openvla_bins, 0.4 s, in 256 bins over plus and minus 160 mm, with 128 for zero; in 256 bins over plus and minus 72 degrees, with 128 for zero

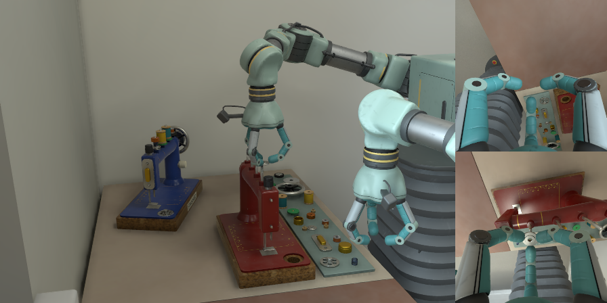R 84 27 1169, 4 96 28, 49 -26 83, 21, tips 0 -20 133, 15 9 132, -16 9 132. L 274 165 930, 3 96 29, -91 14 -38, 33, tips 0 24 133, 21 -12 132, -21 -12 132. Base. Camera 600, -3 -96 -29

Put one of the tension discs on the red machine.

128 134 131 128 129 127 12 128 128 128 128 128 128 128 128 128 128 128 128 128 128 128 60 128 128 128 128 128 128 128 128 128 128 128 128
